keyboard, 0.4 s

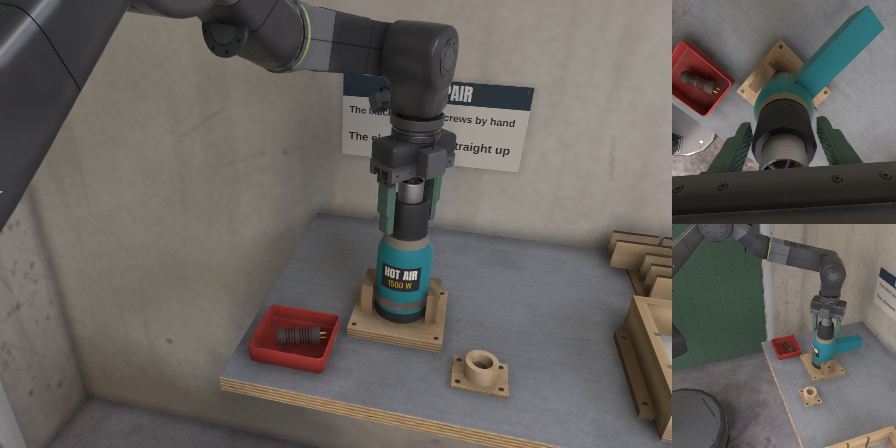R 107 359 666, 0 100 0, 83 0 56, 68. Camera 539, 1 49 87, 100 -1 0

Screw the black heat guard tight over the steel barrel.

> q49
